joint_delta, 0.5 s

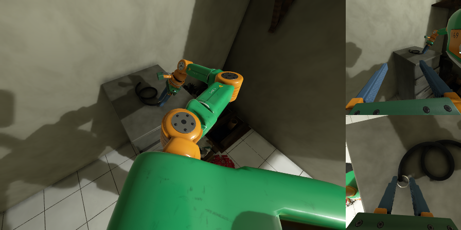R joints 98 127 -106 85 -66 64 -70, 222 -508 26, 48 15 -86, 34 -94 3, 30. L joints -13 46 27 118 133 -77 118, 316 105 209, 22 -97 -8, -98 -22 2, 80. Torso joints 820. Camera 88 -105 495, 9 -57 -82, -98 -18 1

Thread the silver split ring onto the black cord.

R382438596644311515767494 L498499499502499501500500
